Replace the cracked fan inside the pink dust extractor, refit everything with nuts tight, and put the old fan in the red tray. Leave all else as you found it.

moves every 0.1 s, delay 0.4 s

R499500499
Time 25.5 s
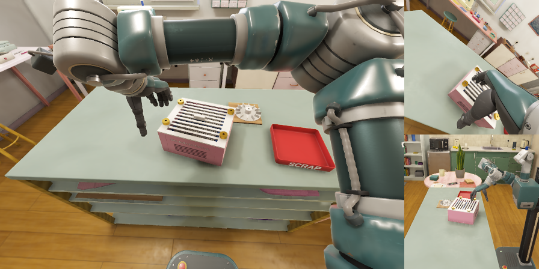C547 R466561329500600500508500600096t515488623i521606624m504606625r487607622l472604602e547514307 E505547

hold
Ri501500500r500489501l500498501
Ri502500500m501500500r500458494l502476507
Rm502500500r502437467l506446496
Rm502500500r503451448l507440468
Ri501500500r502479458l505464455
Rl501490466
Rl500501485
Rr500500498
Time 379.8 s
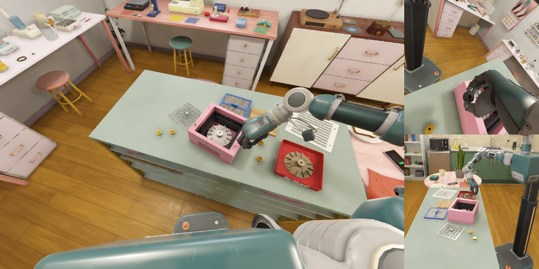C558 R545624321500600500403500476023t515526624i524564626m506564625r490542559l478540554e619552271 E495558

R467504539500493500500e465501547
R468506537500493500500
R475507530501493500500
R481508521501494500500
R488509512
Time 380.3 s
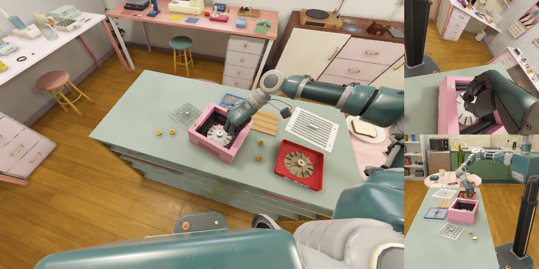C558 R531624340500600500408500460023t515526624i524564626m506564625r490542559l478540554e604552297 E495558

R494509506500498500500
R498506502
R499504500
R499501499501500500500
hold
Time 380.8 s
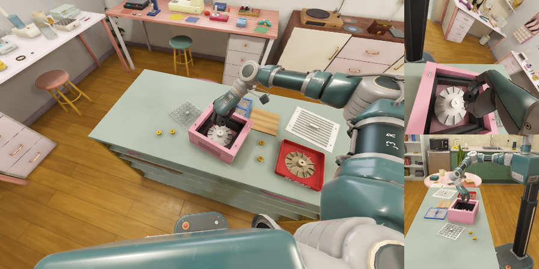C558 R522628351500600500412500452023t515526624i524564626m506564625r490542559l478540554e592555308 E495558

hold
hold
hold
Re500508499
Re501517497
Re502521495
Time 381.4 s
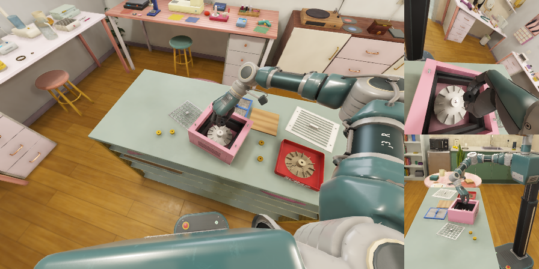C558 R522629351500600500412500452023t515526624i524564626m506564625r490542559l478540554e592556308 E495558

Re501523495
Re500523495
Re499522495
Re498522495
Re497523495
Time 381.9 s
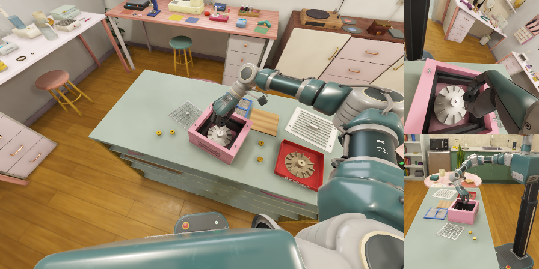C558 R522630351500600500412500452023t515526624i524564626m506564625r490542559l478540554e593564306 E495558

R499500499e497518496
Re498509498
hold
hold
hold
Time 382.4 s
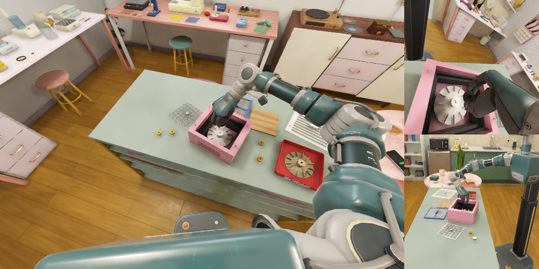C558 R522630351500600500413500452023t515526624i524564626m506564625r490542559l478540554e592575303 E495558

R500503499500496500500
R500507498500490500500
R500510498500481500500
R499512498500474499500
R499512499500470499500
R499512499501469500500
